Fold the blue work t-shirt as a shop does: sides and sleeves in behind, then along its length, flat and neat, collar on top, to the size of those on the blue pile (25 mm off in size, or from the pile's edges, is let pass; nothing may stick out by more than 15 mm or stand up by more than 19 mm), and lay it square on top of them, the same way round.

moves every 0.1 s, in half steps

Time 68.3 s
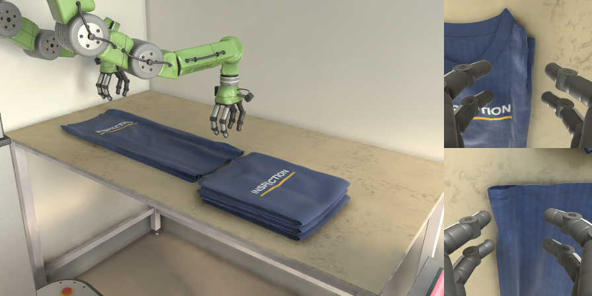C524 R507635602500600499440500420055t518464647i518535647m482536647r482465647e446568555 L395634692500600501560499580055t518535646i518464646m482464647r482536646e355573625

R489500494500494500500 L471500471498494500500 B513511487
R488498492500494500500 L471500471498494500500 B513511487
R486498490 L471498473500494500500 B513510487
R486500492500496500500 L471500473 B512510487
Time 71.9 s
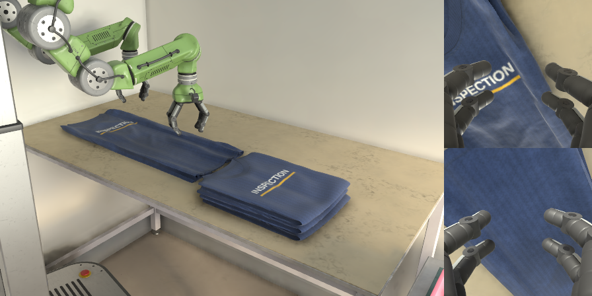C524 R475632596500600500407500463055t518464647i518535647m482536647r482465647e413579548 L416633678500600500593500536055t518535646i518464646m482464647r482536646e357577630

R439500500500530502500 L537498469500530498500
R440500504500530502500 L535500470500530498500
R440500506500532502500 L535500470500532500500
R440502506500532502500 L535500470500532500500
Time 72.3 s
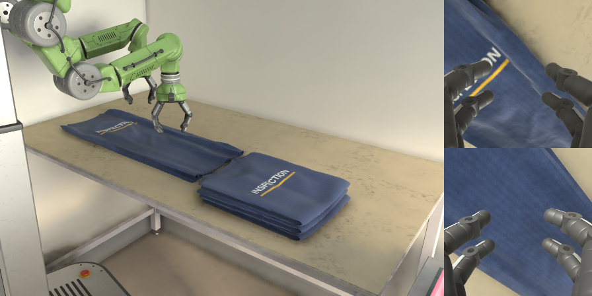C524 R460632597500600500401500488055t518464647i518535647m482536647r482465647e406580543 L426633671499600501599500510055t518535646i518464646m482464647r482536646e360576630

R441502508500532500500 L535500470498530498500
R439504511500532500500 L535502470498530498500
R439506513500532502500 L535506470500532500500
R439508513500532502500 L535506470500532500500
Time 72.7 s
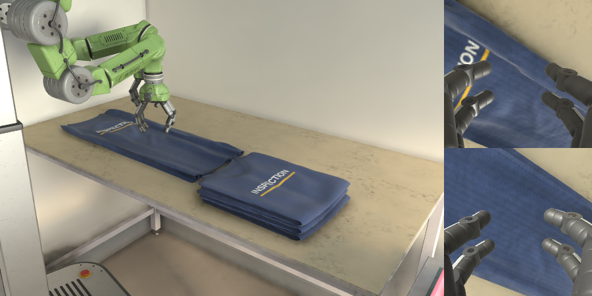C524 R447633599501600500401501513055t518464647i518535647m482536647r482465647e403581537 L434633664499600500599501487055t518535646i518464646m482464647r482536646e365576631

R440508515500530502500 L533508468500530498500
R440508517500530502500 L533508468500530498500
R438510519500532502500 L533508468500530498500
R439510521502532500500 L533510468500532500500
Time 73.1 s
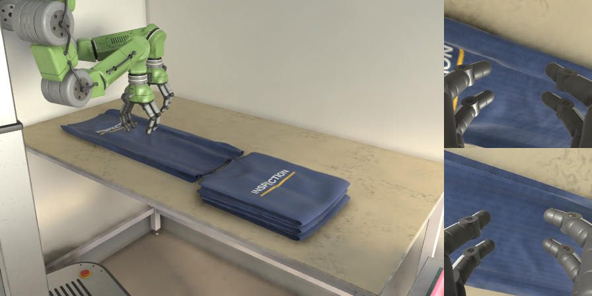C524 R434635603500600499407500536055t518464647i518535647m482536647r482465647e403582533 L442636657500600500593500464055t518535646i518464646m482464647r482536646e370575630

R441510522502532500500 L531510468500530500500
R447510521500530502500 L529510471500528498500
R454510518500524502500 L524510475500524498500
R466508514500518502500 L517506481500518498500
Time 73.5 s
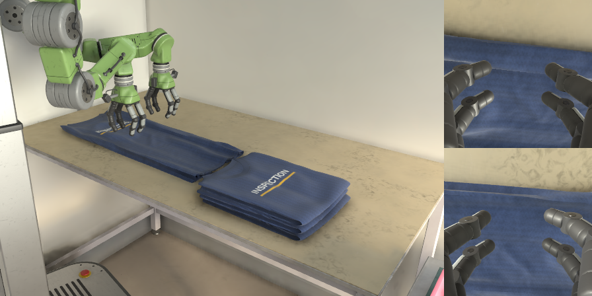C524 R423638607500600499416501555055t518464647i518535647m482536647r482465647e406584533 L449638651500600500583501445055t518535646i518464646m482464647r482536646e375574630

R475504510502514502500 L510504486500512500500
R487502504 L505502493500506500500
R494500501
R498500500500500500500
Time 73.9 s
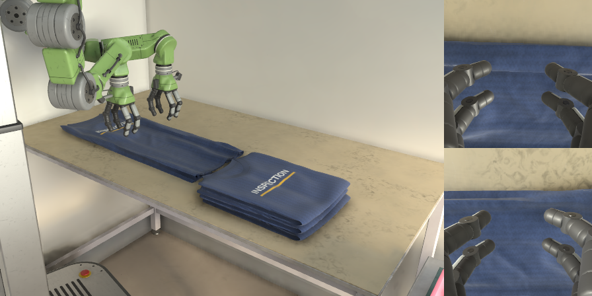C524 R420639609500600500420500560055t518464647i518535647m482536647r482465647e406584533 L450639650500600500580501440055t518535646i518464646m482464647r482536646e376574630

hold
hold
R498498498
hold
L500500500
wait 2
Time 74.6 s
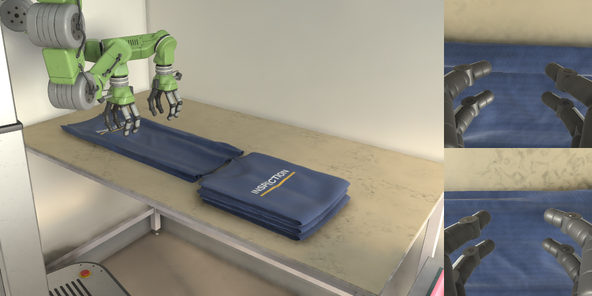C524 R419639609500600500420500560055t518464647i518535647m482536647r482465647e406584533 L451639650500600500580500440055t518535646i518464646m482464647r482536646e376574630

L498498500
hold
R500502500 L498502500
R500508500 L498508498
R500516498 L500514498
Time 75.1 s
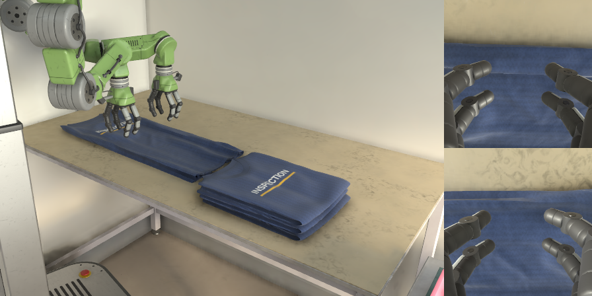C524 R420640609500600500420500560055t518464647i518535647m482536647r482465647e406584533 L451640650500600500580500440055t518535646i518464646m482464647r482536646e376574630

R500522498 L499522496
R500528498 L499528496
R500534498 L500532498500500498500
R502536498 L500534498
